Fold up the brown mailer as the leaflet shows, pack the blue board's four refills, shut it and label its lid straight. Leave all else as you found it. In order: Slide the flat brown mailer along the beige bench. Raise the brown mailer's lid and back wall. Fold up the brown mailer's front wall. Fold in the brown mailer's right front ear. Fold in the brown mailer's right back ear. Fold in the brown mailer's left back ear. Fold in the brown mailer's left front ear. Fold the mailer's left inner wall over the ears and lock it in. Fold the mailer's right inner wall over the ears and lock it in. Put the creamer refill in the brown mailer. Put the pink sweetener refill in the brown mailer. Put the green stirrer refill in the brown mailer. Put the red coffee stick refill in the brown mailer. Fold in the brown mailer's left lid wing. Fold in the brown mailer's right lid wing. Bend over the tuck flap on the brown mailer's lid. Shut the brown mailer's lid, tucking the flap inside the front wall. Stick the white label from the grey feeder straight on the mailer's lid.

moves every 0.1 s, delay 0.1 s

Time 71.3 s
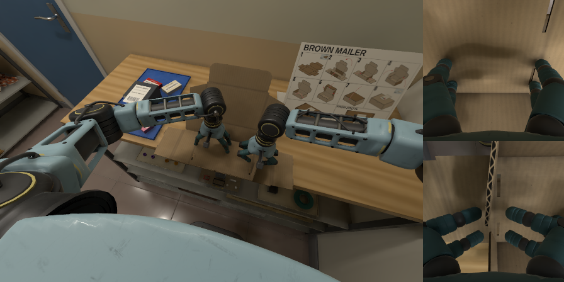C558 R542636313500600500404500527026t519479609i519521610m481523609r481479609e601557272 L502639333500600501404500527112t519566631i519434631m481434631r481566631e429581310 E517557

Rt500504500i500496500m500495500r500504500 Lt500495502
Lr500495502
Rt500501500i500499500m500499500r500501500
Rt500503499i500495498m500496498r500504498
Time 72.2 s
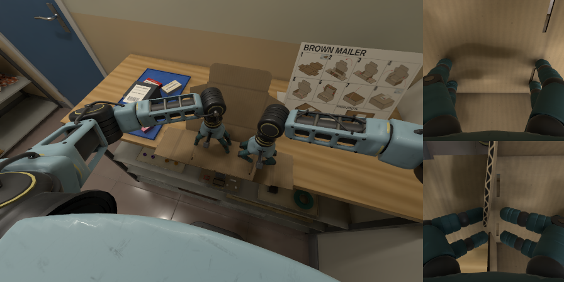C558 R541636314500600500404500527014t519485608i519515608m481516608r481485608e601557272 L502639333500600501404500527112t519566631i519434631m481434631r481566631e429581310 E517557

Rt500501499i500498499m500498499r500502499
Rt500503498i500496498m500496498r500504498
Ri500496498m500496498r500504498 Lr500495502
Rt500503498i500495497m500495497r500505497
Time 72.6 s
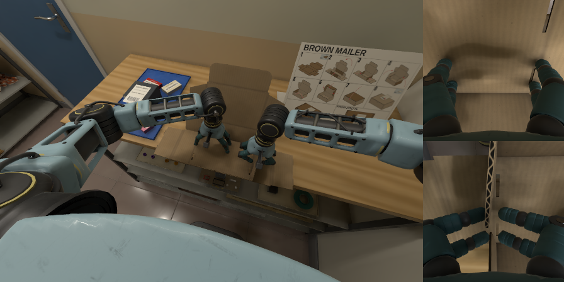C558 R541636314500600500404500527010t519487608i519513608m481513608r481487608e601557272 L502639333500600500404500527112t519566631i519434631m481434631r481565631e429581310 E517557

R499501501t500501502i500500502m500499502r500500502
Rt500500501i500500501m500500501r500500501 Li500508502
Rt500498502i500502503m500502503r500498503 Lm500503501
Rt500501500i500498500m500499500r500501500 Lt500494503
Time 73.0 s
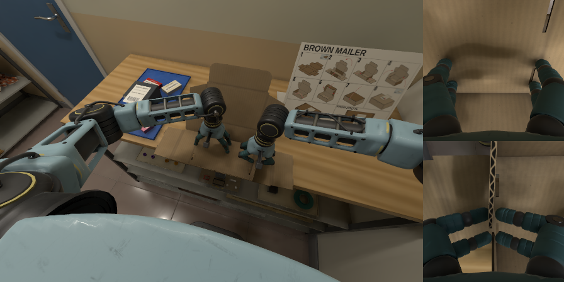C558 R541636314500600500404500527006t519489608i519510608m481510608r481490608e600557273 L502639333500600500404500527112t519566631i519434631m481434631r481566631e429581310 E517557

Rt500503499i500496498m500496498r500504498 Lr500495503
Rt500504498i500494497m500494497r500506497
Rt500504501i500497501m500497501r500503501 Li500507503
Rt500499501i500501501m500501501r500499501 Lr500495502
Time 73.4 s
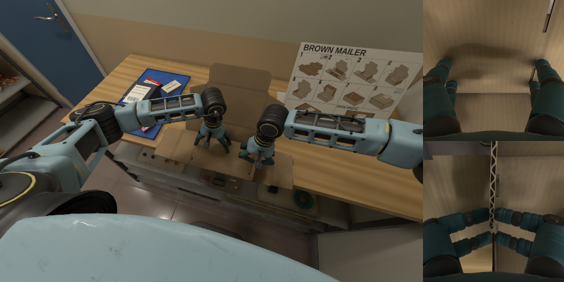C558 R541636314500600500404500527000t519491608i519507607m481508607r481492607e600557273 L502639333500600501404500527112t519566632i519435631m481434631r481566631e429581310 E517557

R499501501t500500499i500499499m500499499r500501499 Lt500494502
Rt500502497i500496496m500496496r500504496
Rr500505496 Lt500494501
Rt500503499i500496498m500495498
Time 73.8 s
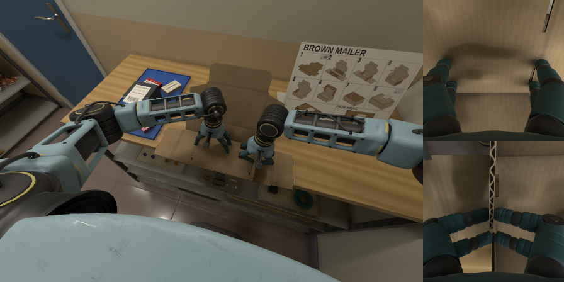C558 R541636314500600500404500527000t519491607i519507607m481508607r481492607e600557273 L502639333500600501404500527112t519566632i519434631m481434631r481566632e430581310 E517557

Rm500496498r500504498
Lr500495501
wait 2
R499503500
R499505500
R499510500 Lr500496502
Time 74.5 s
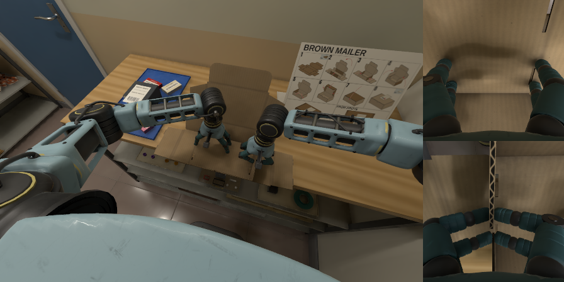C558 R541636314500600500404500527000t519491608i519506607m481507607r481492607e600557273 L502639333500600501404500527112t519565631i519434631m481434631r481565631e429581310 E517557

R500513499
R500516499
R500517499
R500517500
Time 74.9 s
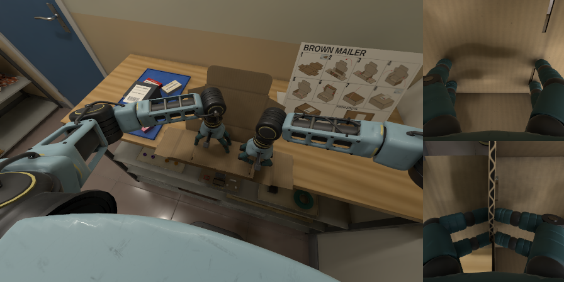C558 R541639314500600500404500527000t519492608i519506607m481507607r481493607e600559273 L502639333500600501404500527112t519565631i519434631m481434631r481566631e430581310 E517557

R500516500
R500514500 Li500508503
R500512500 Lt499495502
Lt499495503
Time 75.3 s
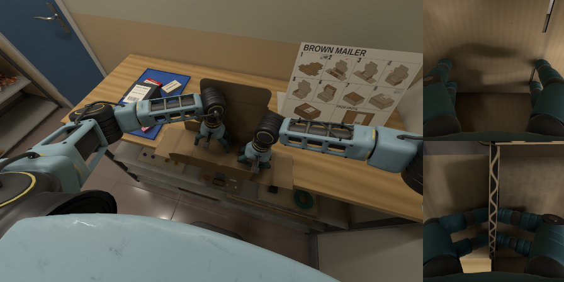C558 R541644313500600500404500527000t519492607i519506607m481507607r481493607e599561273 L502639333500600501404500527112t519565631i519434631m481434631r481566631e429581310 E517557

hold
hold
hold
R500509500497500500500t500504499i500494497m500494497r500507497
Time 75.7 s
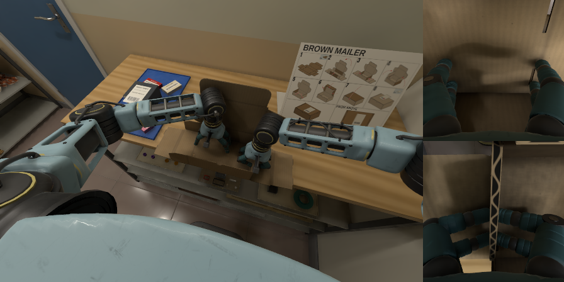C558 R541644314500600500404500527000t519492606i519506606m481507606r481493606e599562274 L502639333500600501404500527112t518566632i519435631m481434631r481566631e430581311 E517557

R500509500494500501500t500505498i500492495m500492495r500508495 Lt500494502
R500508499489500502500 L498509499i500507503
R500508499486501504500r500508496 L497505498t501496501i500505502r500496501
R500507499484501505500t500505497 L496499498t501497500i500504501m500502500r500498500
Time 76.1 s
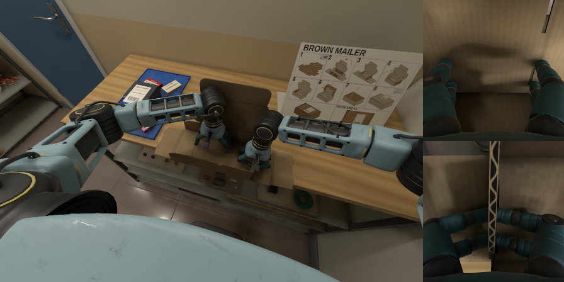C558 R541644313498600492404500527000t519492607i519506606m481506604r481493604e598562274 L502638333500600501404500527112t518565632i519434631m481434631r481565631e430581311 E517557

R500507499483500505500 L494493498m500503501r500498500
R501507499485500504500 L489490498t500494502i500511503m500511503r500490503
R501508499487500503500 L482490500t500487503i500521504m500522504r500479504
R501509499490500502500 L475494501t500483503i500528504m500529504r500472504
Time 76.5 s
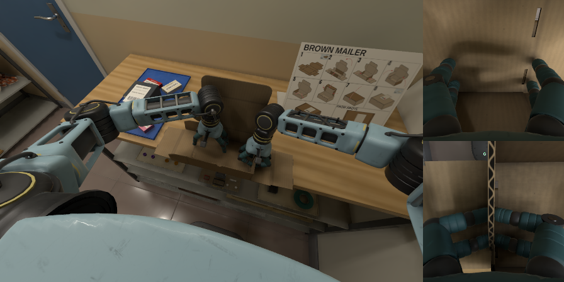C558 R540643313493597478404500527000t519492607i519506607m481506603r481493603e596564275 L500636332500600500404500528103t519560633i519441633m481441633r481559633e428580310 E517557

L470497502t500502497i500496497m500496497r500504497
L468499502t500506497i500489496m500489496r500511496
L467500503i500488497m500489497r500511497
L465500506t500495501i500506500m500507500r500493500
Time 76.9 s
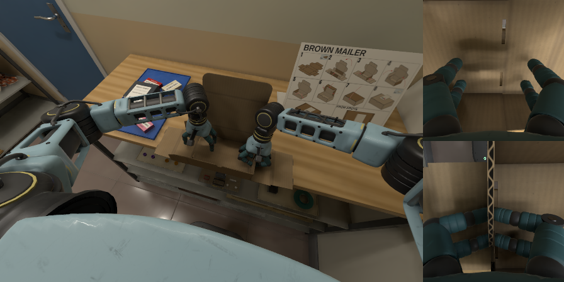C558 R540643313493597475404500527000t519492607i519506607m481506603r481493604e595565276 L489634332500600501404500528094t519556632i519446633m481446633r481554633e418578308 E517557

L462501510t500497500i500500499m500501499r500499499
L460501513t500498499i500500498m500501498r500500498
R501510500 L458502515t500499498i500499498m500500498r500500498
L458502517t500498499i500502499m500503499r500498499
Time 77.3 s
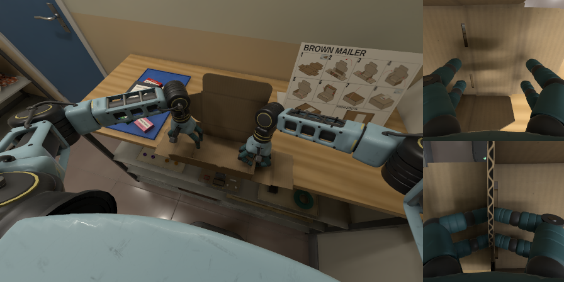C558 R540643313493597475404500527000t519492607i519506607m481506603r481493604e595565276 L475634335501600500404500528090t519553632i519447632m481449631r481552632e408575303 E517557

L458503518t500495500i500504500m500505500r500495500
L460503520499499500500t500494500i500504500m500505500r500495500
L465503523499499498500t500495500i500505500m500506499r500495500
L475503531499500496500t500495499i500504500m500505496r500495498
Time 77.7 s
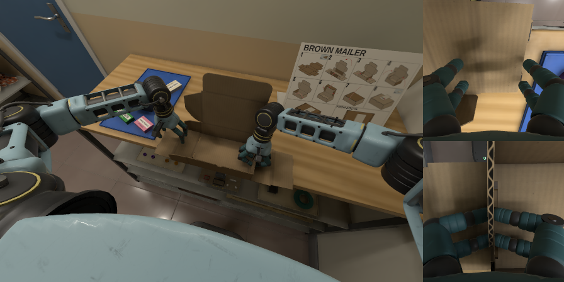C558 R540643313493597475404500527000t519492607i519506607m481506603r481493604e595565276 L460635341501600500404501527080t519547631i519451631m481453631r481547631e400570297 E517557

L486504539498500494500t500495495i500506496m500506492r500495495
L497505544498500494500t500494492i500505497m500505492r500494491
L505506545499500495500t500495491i500506491m500505492r500495491e523506519
Re493504503 L513506541500500497500t500495492i500505491m500505493r500495492
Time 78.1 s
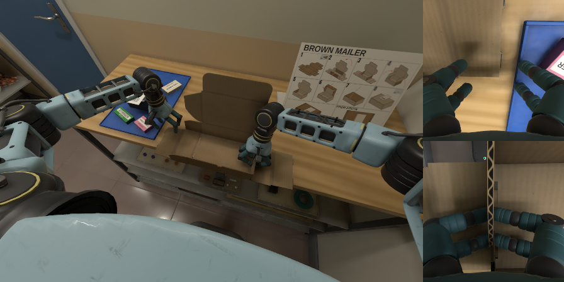C558 R540643313493597475404500527000t519492607i519506607m481506603r481493604e595565276 L455636355508600497404509527067t519540625i519458628m481461623r481540625e401570298 E517557

L520506533t500494493i500505491m500506493r500494493
L526507518t500493494i500506493m500506494r500493494
L528507501t500493494i500507494m500507494r500493494
L520506483501500501500t500494495i500507494m500506495r500494495
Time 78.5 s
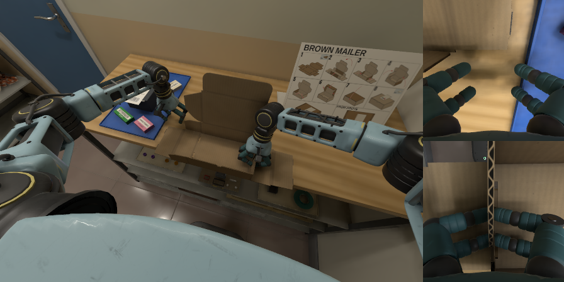C558 R540643313493597475404500528000t519492607i519506607m481506603r481493604e595564276 L462638364510599497404511527051t519532616i519465618m481468616r481533617e411573305 E517557

L509505469501500502500t500496496i500509492r500496495
L503503461501500503500t500497497i500505495m500503497r500497496
L505501457501500504500t500497497i500503497m500503497r500497497
L510500457501500506500t500497498i500503498m500503498r500497498
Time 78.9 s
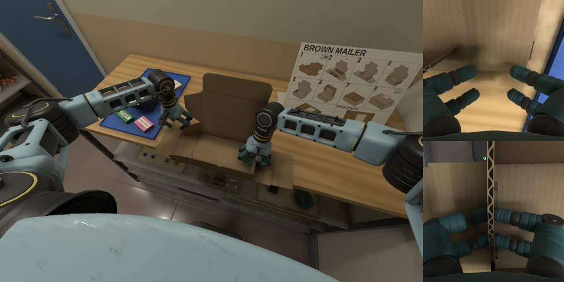C558 R540643313493597475404500527000t519492607i519506607m481506603r481493604e595564276 L465639353507600499404508527037t519526610i519473611m481473611r481527611e408573303 E517557

L515499458501500506500t500497499i500503498m500504498r500496498
L521500461500500505500t500499500i500501500m500501500r500499500
L527501467500501503500t500497499i500504498m500504498r500496498
L534503480t500494497i500507496m500507496r500493496
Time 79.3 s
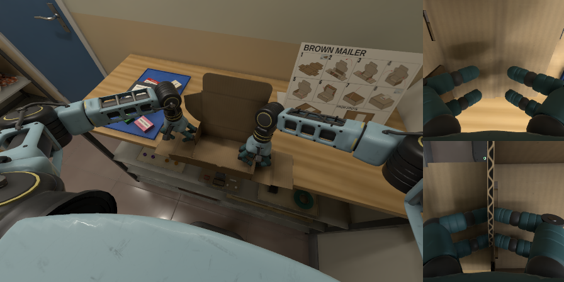C558 R540643313493597475404500528000t519492607i519506607m481506603r481493604e595564276 L471639338501600500404501527032t519523609i519476610m481477609r481524609e405574301 E517557

L537505493t500499500i500501500m500501500r500499500
L534507506t500502501i500499501m500498502
L527508513m500496503
L518506513m500497502
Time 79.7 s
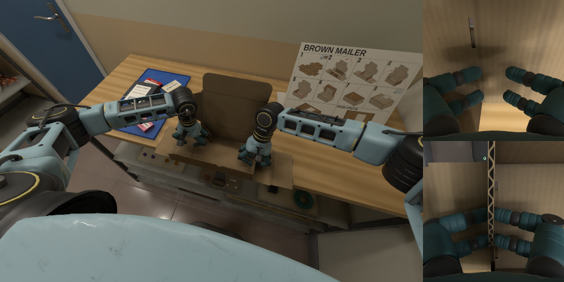C558 R540643313493597475404500527000t519492607i519506607m481506603r481493604e595564276 L482641336500600500404500527027t519522609i519478609m481479609r481521609e412578304 E517557

L510504509m500497501
Lm500498500
L501502502
L497501498
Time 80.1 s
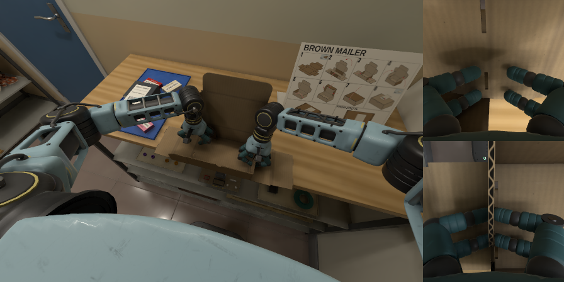C558 R540643313493597475404500527000t519492607i519506607m481506603r481493604e595564276 L486642339500600500404500528029t519523609i519478609m481476610r481522609e417579306 E517557

L491501494
L480500494m500501499
L469500497
L461500503
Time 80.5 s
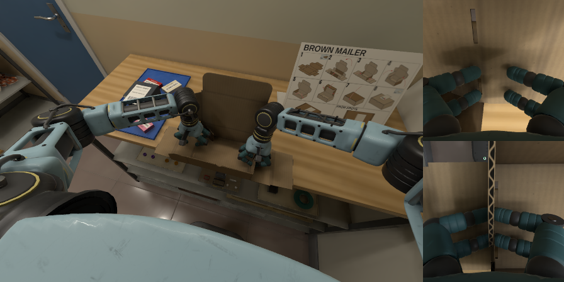C558 R540643313493597475404500527000t519492607i519506607m481506603r481493604e595564276 L481642336500600501404500528029t519523609i519478609m481476609r481522609e414579305 E517557

L458501508m500501500
L456501509
L457501507
L463501504
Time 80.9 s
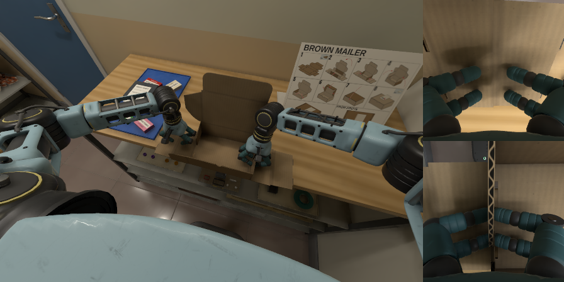C558 R540643313493597475404500527000t519492607i519506607m481506603r481493604e595564276 L466642338501600500404500527029t519523609i519478609m481477609r481522609e404574299 E517557

L472501503
L484500502
hold
hold
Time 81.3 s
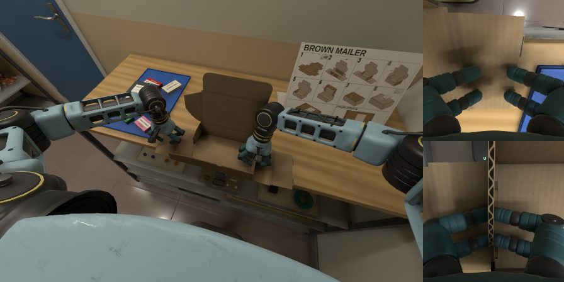C558 R540643313493597475404500528000t519492607i519506607m481506603r481493604e595564276 L456642339501600500404500528029t519523609i519478609m481477609r481522609e397570294 E517557

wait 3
L501501502
hold
L501501502
L501501502
hold
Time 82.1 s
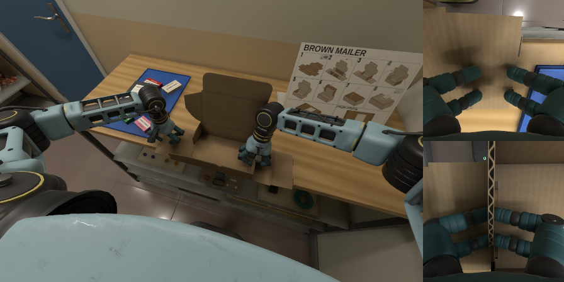C558 R540643313493597475404500527000t519492607i519506607m481506603r481493604e595564276 L456642339500600500404500527029t519523609i519478609m481477609r481522609e397570294 E517557

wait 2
L496500494499500499500
L490500486499500498500
L483499476499500496500
L478498469498500494500
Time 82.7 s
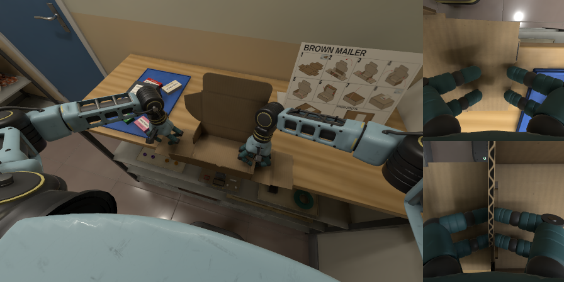C558 R540643313493597475404500527000t519492607i519506607m481506603r481493604e595564276 L455642337501600500404501527029t519523609i519478609m481477609r481522609e395569293 E517557

L476498464498500494500
L477498462497500495500
L482500460498500496500
L490502460
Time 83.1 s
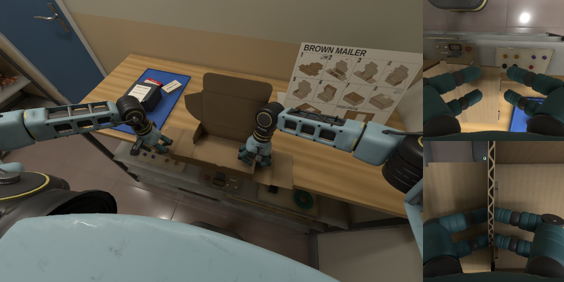C558 R540643313493597475404500528000t519492607i519506607m481506603r481493604e595564276 L447641325508600499404508527029t519523609i519478609m481477609r481522609e386560282 E517557

L504502465
L517501475
L525501493
L526500511499500501500
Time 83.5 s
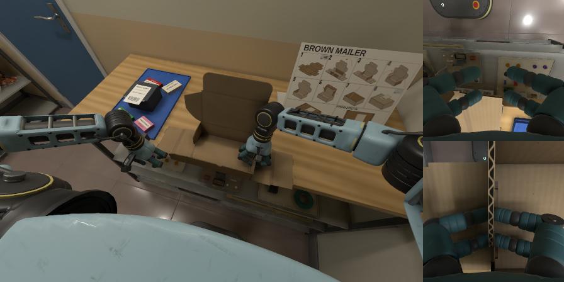C558 R540643313493596475404500528000t519492607i519506607m481506603r481493604e595564276 L446641312510599498404510527029t519523609i519478609m481477609r481522609e383554276 E517557

L525499526500500502500
L526497534501500504500e520527529
L530496535501500506500e526527534
L535495531502500507500
